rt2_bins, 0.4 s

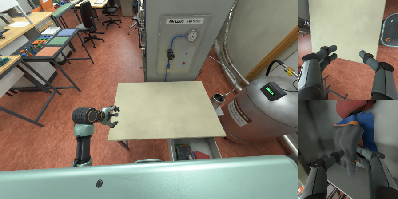R 180 -298 689, 54 -6 -84, -84 9 -54, 18, tips 0 -18 145, 12 17 146, -12 16 146. L 416 189 999, 40 -26 -88, -91 0 -41, 55, tips 0 36 145, 12 -35 146, -12 -36 146. Base. Head -3 55. Camera 122 -4 1591, 57 -3 -82, -5 -100 0

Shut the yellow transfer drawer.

0 122 127 128 131 148 121 173 128 127 128 128 129 128 128 129 128 128 128 128 128 128 128 144 128 128 128 128 128 128 128 128 128 128 128 128 128 128
